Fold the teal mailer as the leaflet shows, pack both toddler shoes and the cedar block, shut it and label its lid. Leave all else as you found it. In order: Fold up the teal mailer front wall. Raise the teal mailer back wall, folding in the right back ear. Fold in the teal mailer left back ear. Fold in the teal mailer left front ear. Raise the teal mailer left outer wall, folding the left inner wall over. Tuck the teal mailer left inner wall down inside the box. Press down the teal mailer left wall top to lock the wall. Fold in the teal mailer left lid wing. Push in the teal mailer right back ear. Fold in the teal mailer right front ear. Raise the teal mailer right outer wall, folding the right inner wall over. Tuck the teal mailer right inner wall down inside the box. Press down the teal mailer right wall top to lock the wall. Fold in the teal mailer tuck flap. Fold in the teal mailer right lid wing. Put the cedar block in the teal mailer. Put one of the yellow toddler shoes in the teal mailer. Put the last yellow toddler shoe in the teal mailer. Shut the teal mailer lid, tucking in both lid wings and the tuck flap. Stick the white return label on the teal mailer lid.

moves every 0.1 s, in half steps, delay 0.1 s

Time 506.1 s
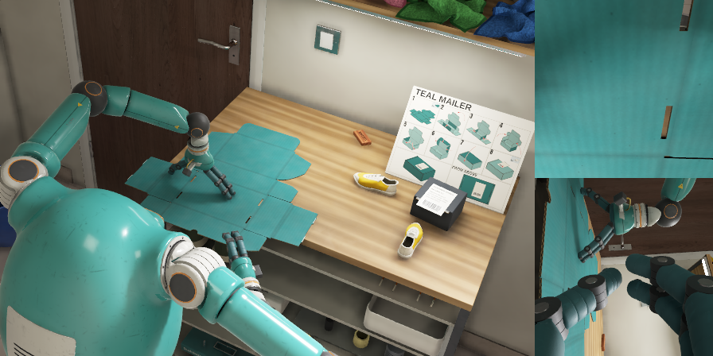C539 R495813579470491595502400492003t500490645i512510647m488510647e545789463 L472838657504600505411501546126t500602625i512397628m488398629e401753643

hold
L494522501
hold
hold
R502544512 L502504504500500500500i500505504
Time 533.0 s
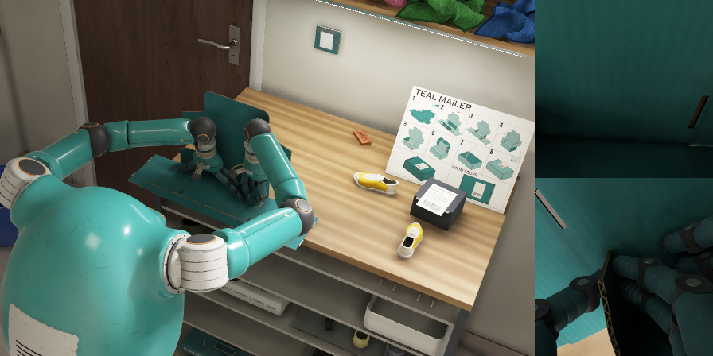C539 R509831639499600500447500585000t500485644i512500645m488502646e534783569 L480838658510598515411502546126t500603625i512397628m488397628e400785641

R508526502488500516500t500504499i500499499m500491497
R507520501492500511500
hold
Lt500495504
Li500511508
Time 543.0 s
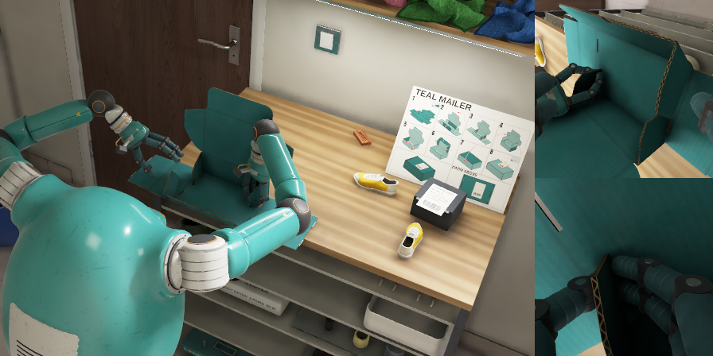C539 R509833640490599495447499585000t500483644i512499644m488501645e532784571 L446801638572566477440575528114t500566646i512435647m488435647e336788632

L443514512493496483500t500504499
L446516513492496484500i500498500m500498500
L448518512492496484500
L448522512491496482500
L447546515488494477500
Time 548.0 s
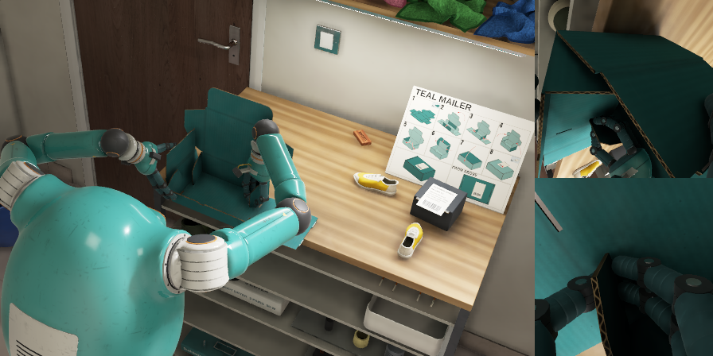C539 R509833640491599495447499585000t500483644i512499644m488501645e532784571 L454812644558571541508445583126t500575646i512426647m488425646e350795637

L555504500503504505500
L556504491498494501500
L555506484492484502500
L553510481486478503500m500503501
L550512480480472506500t500499500e593504500
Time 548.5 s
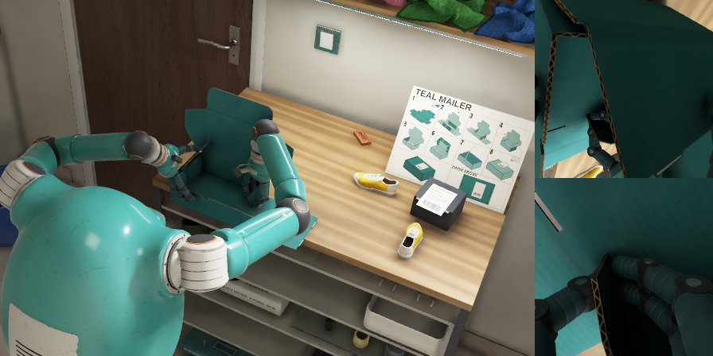C539 R509833640491599495447499585000t500483644i512499644m488501645e532784571 L468812642553573543507446584126t500576646i512426647m488424646e369797640

L547514482475472509500t500499500e586486504
L542518485471472509500t500498500m500503501e570468508
L533520489471478509500e550462509
L513518495482496512500t500496501m500504501e519470510
L495518498493516513500
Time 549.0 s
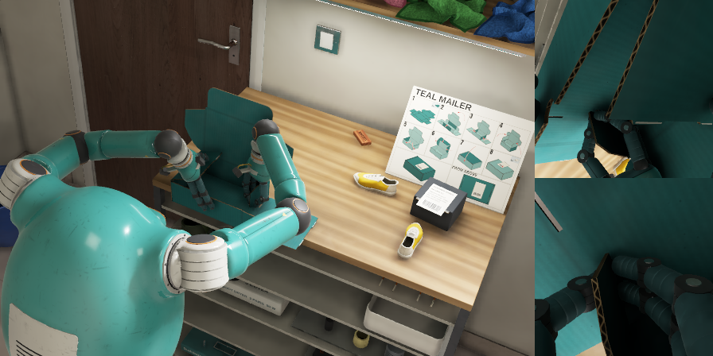C539 R509833640491599495447499585000t500483644i512499644m488501645e532784571 L477816636539585536491465593126t500577644i512426647m488425646e388793641

L483518498500530513500t500495502m500502501
L478518498506536515500m500499500
L478516501508536514500t500495503
L477514503506536515500t500494503
L476512506506536515500m500499500
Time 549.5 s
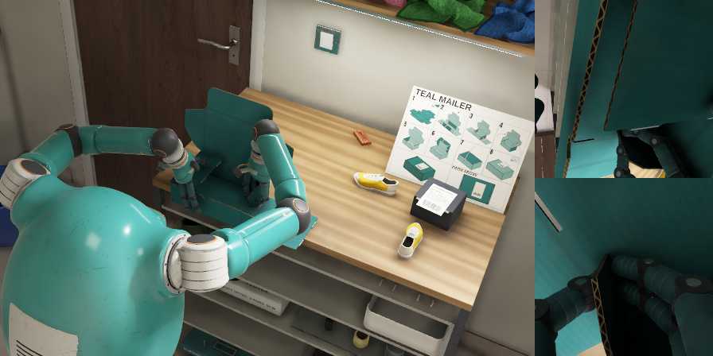C539 R509833640490599495447499585000t500483644i512499644m488501645e532784571 L472819636537588529522461590126t500578644i512426647m488427647e384789643

L477510508506534515500t500493503
L477510508506534515500
L478510510506536515500t500493503
L479510511506536515500
L480508513506536515500
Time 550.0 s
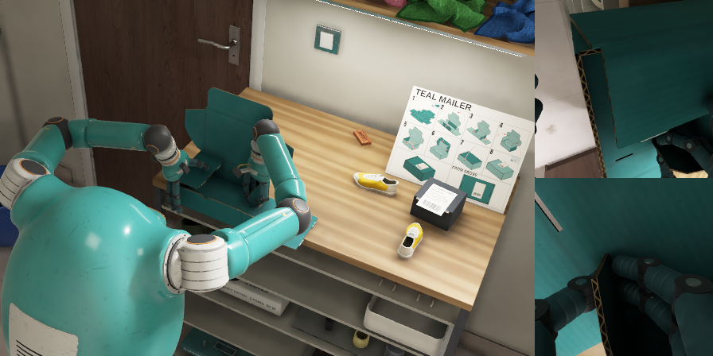C539 R509833640490599495447499585000t500483644i512499644m488501645e532784571 L466821637534591524555460574126t500575646i512426647m488426647e377785645

L481508515506536515500
L482506517508536514500
L483506518508536514500
L485504519506534515500
L485504519506534515500t500496501
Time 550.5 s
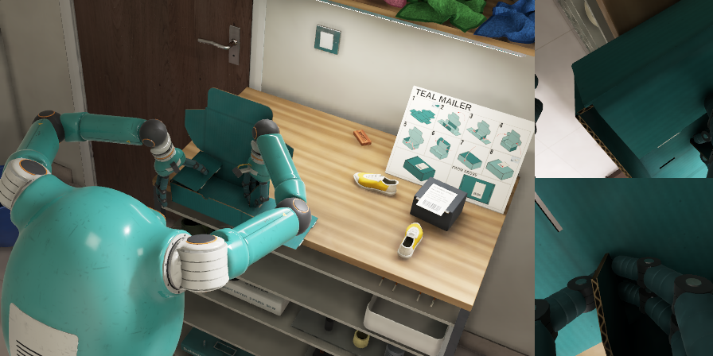C539 R509833640490599495447499585000t500483644i512499644m488501645e532784571 L460822640530593520580464548126t500574646i512426647m488426647e371780646

L486504516506532515500
L490504512505522509500
hold
L502504504
hold
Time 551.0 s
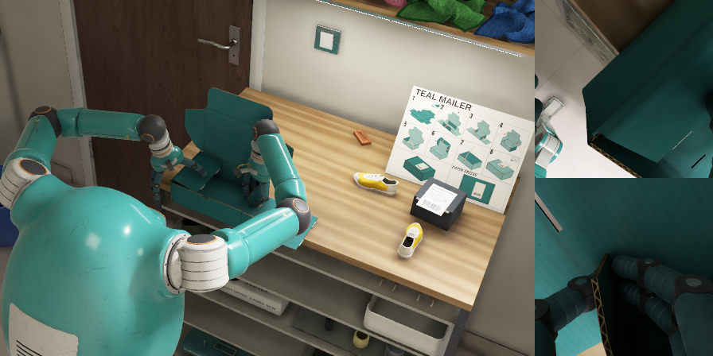C539 R509833640490599495447499585000t500483644i512499644m488501645e532784571 L458822643527594519590468530126t500574646i512426647m488426647e369777646

L503504505499502503500t500494501i500504500m500504500
L503500514505514509500t500488500i500512500m500512500
L506498524511526512500t500488500
L509496529514532513500t500488500i500510499m500510499
L512496530515534515500t500490500i500510499m500510499
L515496533515534515500t500491501i500511500m500511500
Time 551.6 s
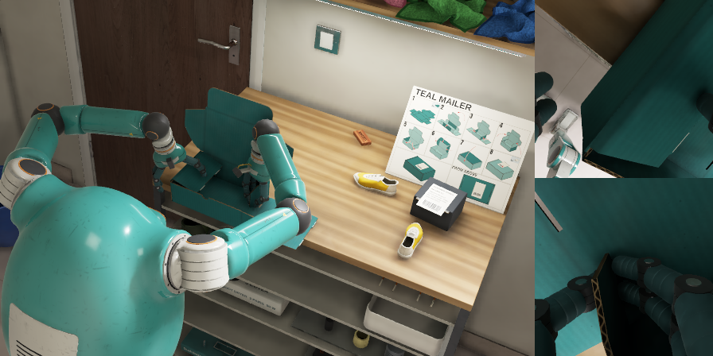C539 R509833640490599495447499585000t500483644i512499644m488501645e532784571 L458821646524595521595473513110t500566645i512439647m488438647e371775647

L518496534514532513500t500492501i500512500m500512500
L520496533514532513500t500492500i500512500m500512500
L523496531515532515500t500492500i500512500m500512500
L524498528515534515500t500491500i500512500m500512500
L525498525514534513500t500491500i500512500m500512500
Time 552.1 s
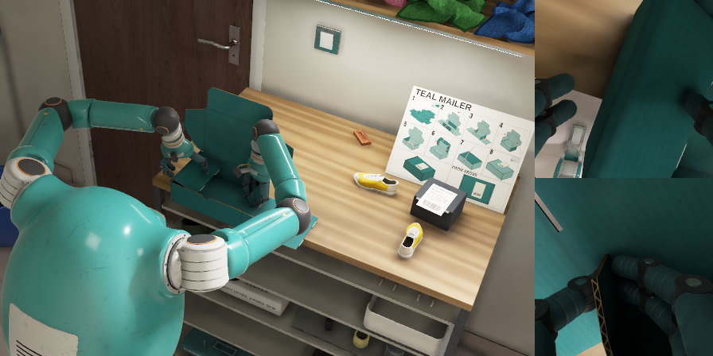C539 R509833640491599495447499585000t500483644i512499644m488501645e532784571 L463819654520594528597486480082t500554645i512456647m488456647e377770648

L523500522514534513500t500490500i500512500m500512500
L525502521514530513500t500490500i500512500m500512500
L519512519518518504500t500490500i500512500m500512500
L513520520522506495500t500488500i500512500m500512500
L504528520523502492500t500488500i500501500m500501500
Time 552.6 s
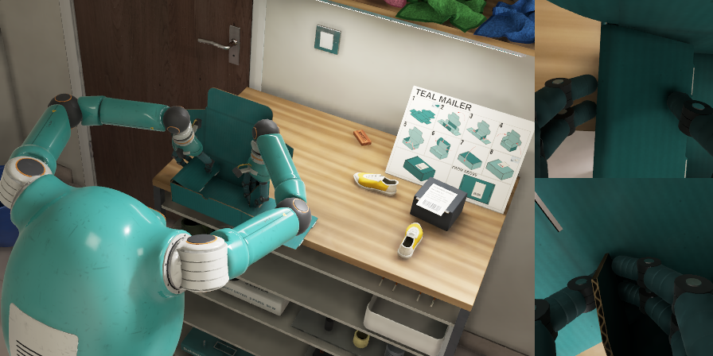C539 R509833640490599495447499585000t500483644i512499644m488501645e532784571 L468819659519591536588500453053t500542645i512473647m488473647e383768648

L502530521523500492500t500488500i500498499m500498499
L498532522523500492500t500495499i500507498m500507498
L493530517523500492500t500499500i500506499m500506499
L493524513518500495500t500499499i500508499m500508499
L495516507513500500500t500497500i500505500m500505500
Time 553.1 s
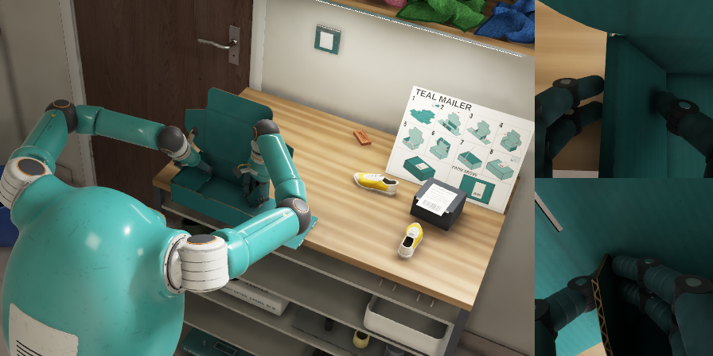C539 R509833640490599495447499585000t500483644i512499644m488501645e532784571 L468825664526580554588504452036t500532645i512479646m488479646e379773647

L497508504512500501500i500504500m500504500
L501502502509500500500t500496500i500504500m500503500
L502502504509500500500t500495499i500504499m500504499
L502500504510500502500t500494499i500504499m500504499
L501500502510500502500t500493499i500505499m500505499
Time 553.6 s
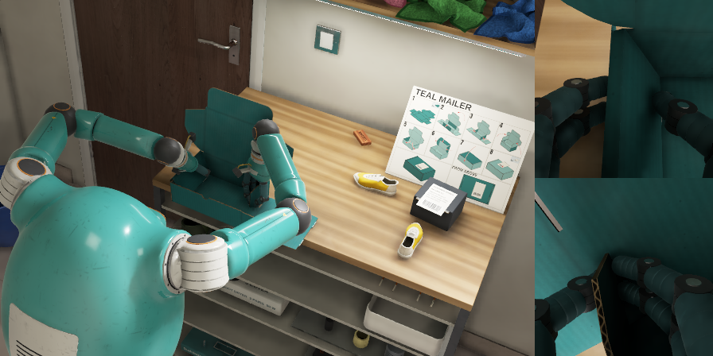C539 R509833640490599495447499585000t500483644i512499644m488501645e532784571 L467826665527574562588508452028t500530645i512485646m488485645e379774647

L501498502510500502500t500492499i500505499m500504499
L501498502510500502500t500492498i500506498m500505499
L504498503507502501500t500491498i500508498m500506499
L504498503507502501500t500491498i500509498m500506499
Lt500491498i500510497m500507498
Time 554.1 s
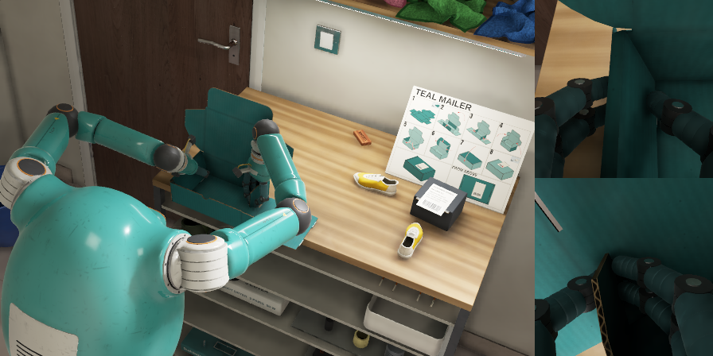C539 R509833640490599495447499585000t500483644i512499644m488501645e532784571 L467825665527568568587513453020t500525644i512487645m488490645e381775647

Lt500491498i500511496m500508498
L505498502502500499500t500490497i500513495m500509497
Lt500490497i500513495m500510497
Lt500490497i500514495m500510496
Lt500490497i500515494m500511496
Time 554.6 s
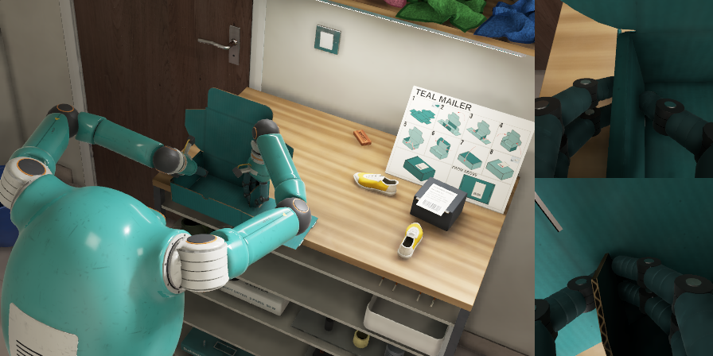C539 R509833640491599495447499585000t500483644i512499644m488501645e532784571 L466825665526566570588514454010t500519644i512491646m488494645e381775647

Lt500489496i500514494
L508504498t500488496i500514494m500511495
L510512497m500511495
L512520496t500491497i500512495m500509496
L512526496t500495499i500510496m500507497
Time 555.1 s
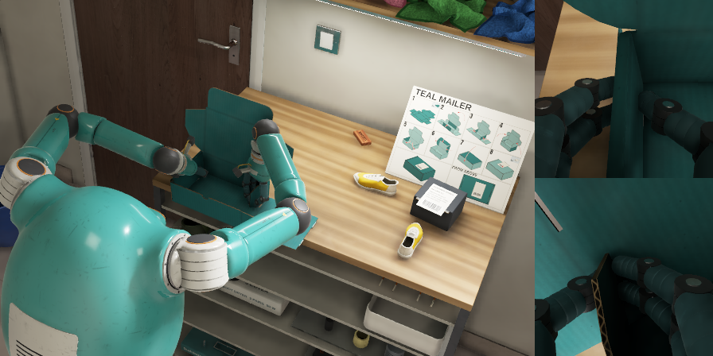C539 R509833640491599495447499585000t500483644i512499644m488501645e532784571 L467825665526566571588514454008t500518644i512492646m488494645e381775647

L510534497t500498500i500509497m500506498e508508498
L510540497t500498499i500508497m500506498e508512498
L510536497t500498499i500508497m500505498
L509536495t500499499i500508497
L509534495i500508497m500506498
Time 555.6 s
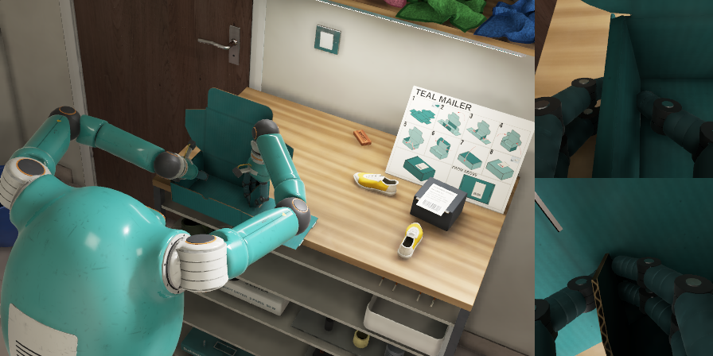C539 R509833640491599495447499585000t500483644i512499644m488501645e532784571 L467829665526565571588514454010t500517643i512489647m488491646e382777646

Lt500501500
Lm500507498
Lt500501501i500510497
hold
L504520500
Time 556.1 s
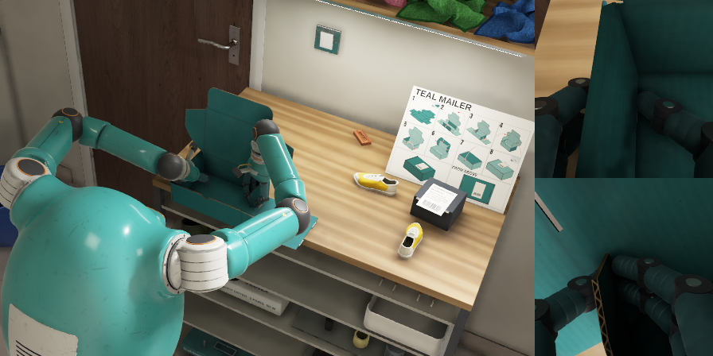C539 R509833640491599495447499585000t500483644i512499644m488501645e532784571 L468831664525567570588515455013t500518643i512486648m488488647e383778646

L504522500i500510497
L504524500
L504524500
hold
R502504504500500500500 L502504504500500500500
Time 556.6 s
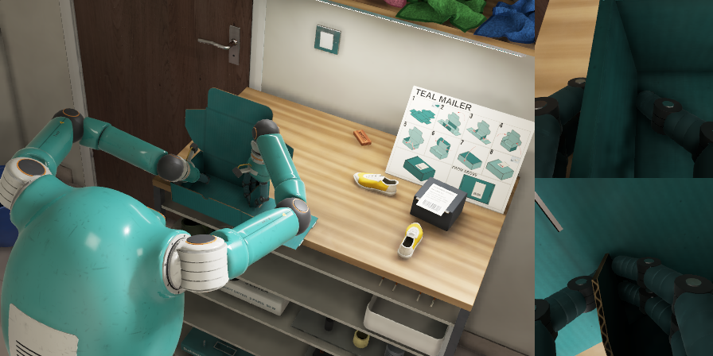C539 R509833640491599495447499585000t500483644i512499644m488501645e532784571 L468831664524566571588516455014t500518644i512486648m488488647e384778646

hold
R502506504
L504504500m500506498
Li500508497
Lm500505498
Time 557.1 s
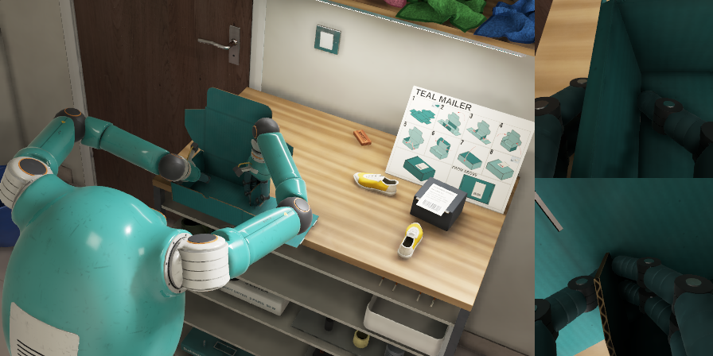C539 R510832641491600496447499584000t500483645i512499644m488501646e533784571 L468831665523566571589517457013t500519644i512487648m488490647e384778646

hold
R499516498 L501510497
R499520498 L501518497
R499524498 L501526497
R499526498 L501532497
R499526498 L501538497
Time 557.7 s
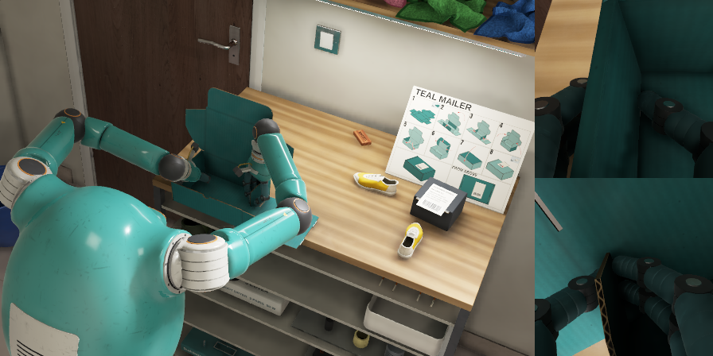C539 R510833641491600496447498585000t500483645i512499644m488501646e532784570 L468831665523566572589516457014t500519644i512487648m488489647e384778646

L501544497m500506498
L499546498i500509497
hold
R500524500
hold
Lm500507498
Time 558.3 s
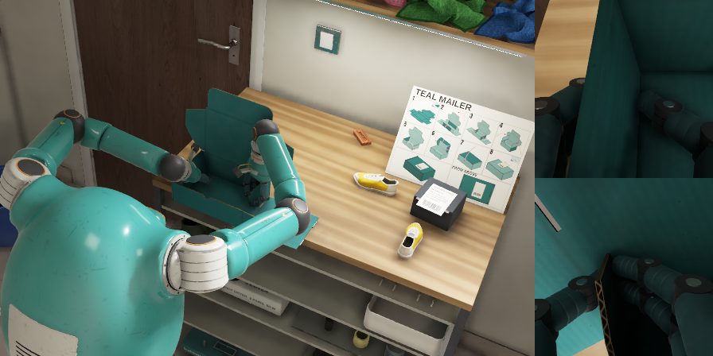C539 R510833641491600497447498585000t500484644i512499644m488501645e532784570 L468832665523566571588516456014t500519644i512487648m488489647e385778646

L499544498501502497500t500498499i500510496m500508497
L498542496504502495500
L498542496506502494500
L500540496508502494500
L500538496510502493500
L500538496511502492500m500508498
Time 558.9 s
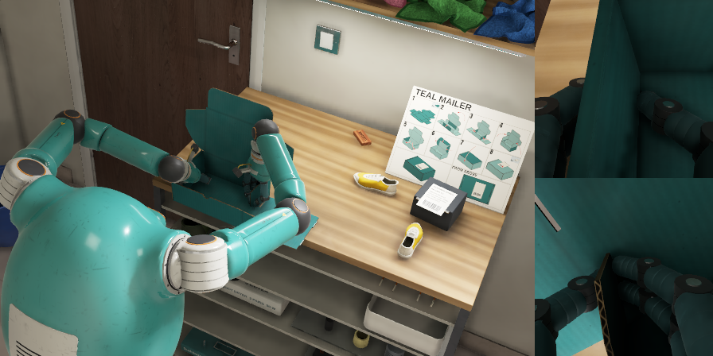C539 R510833641491600496447498585000t500483644i512499644m488501645e532784571 L468832665523565572588517456013t500518644i512487648m488489646e384779646

L500538496513502491500
hold
hold
L497538495514502492500
L497540495518502491500e497526495
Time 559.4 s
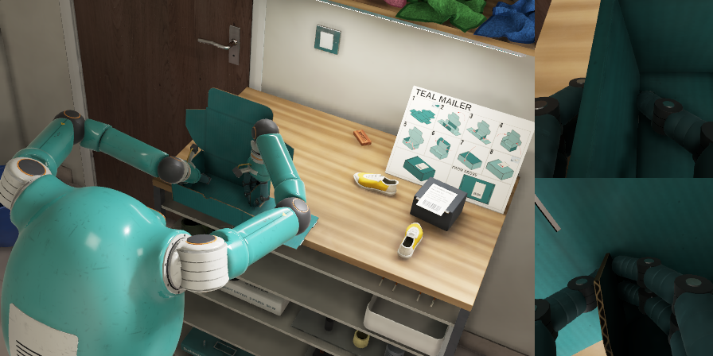C539 R510833641492600496446499584000t500483644i512499644m488500645e532784571 L468832665524564573589516456013t500518644i512487648m488489646e384779646

L497540495518502488500e503512496
L495542496518502488500e508502498
Le507510496
L494544497
hold
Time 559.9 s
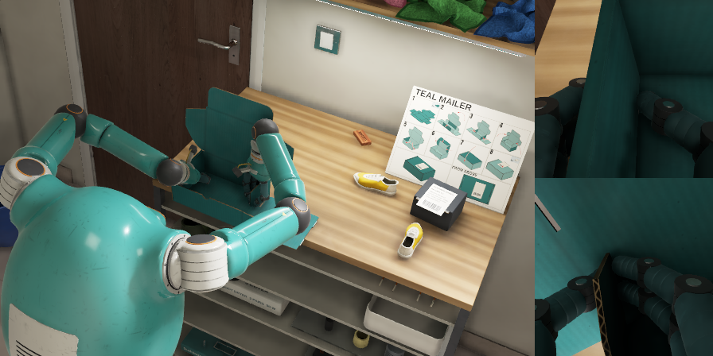C539 R510833641492600496446499584000t500483644i512499644m488500645e532784571 L468831665526561575589515457013t500518644i512487648m488489647e386775646

hold
L494534494506502494500t500490496i500517493m500514494
L494524494501504497500t500479490i500525488m500523489
L495512491498506496500t500474485i500530484m500528485
L498502488492508498500t500479488i500529484
L500492487486510499500t500481490i500531484m500529485
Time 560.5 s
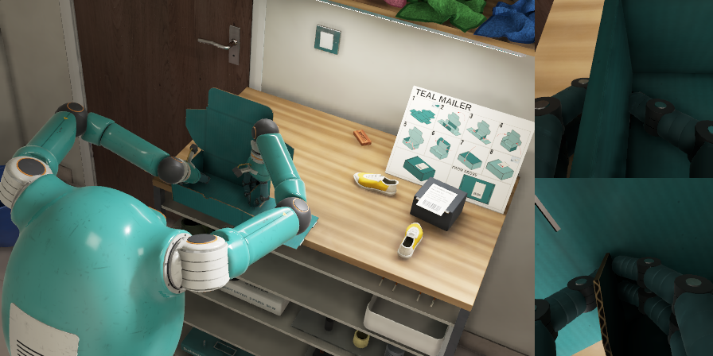C539 R510833641491600496446499584000t500483644i512499644m488500645e532784571 L468832665524564573589516457003t500510641i512489647m488491646e386773647

L500484487483512498500i500531483
L501484488485512497500t500482490i500532483m500530484
Li500533482m500531483
L502498492489514492500
L502498492
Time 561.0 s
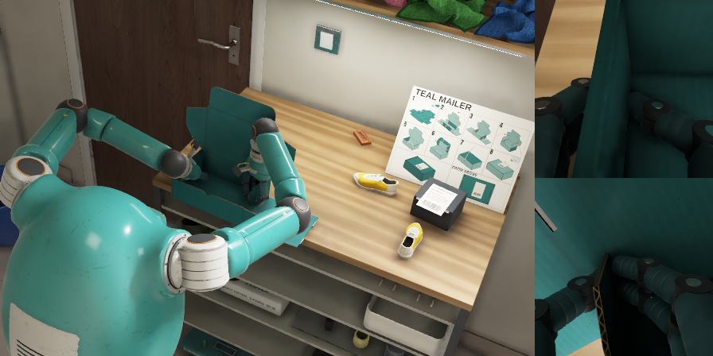C539 R509832641491600496446499584000t500483644i512499644m488500645e532783571 L468829664520568570589516458002t500509641i512488648m488490647e387771647

L502496492t500483490
Lm500531482
hold
hold
L501504493492516493500t500488494i500527486m500526487
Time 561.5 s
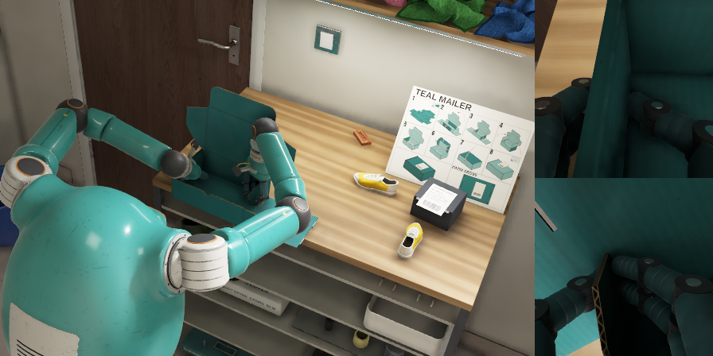C539 R509832641491600496446499584000t500483644i512499644m488500645e532783571 L468829664520568571590516459002t500509641i512489648m488490647e387771647

L501508493497516490500t500494497i500523489m500522490
L501512493497516490500t500497498i500520491m500519491
L502514495498516492500t500499499i500519492m500517492
L502516495t500500501i500517493m500516493
L503518494494514492500t500501501i500516494m500515494
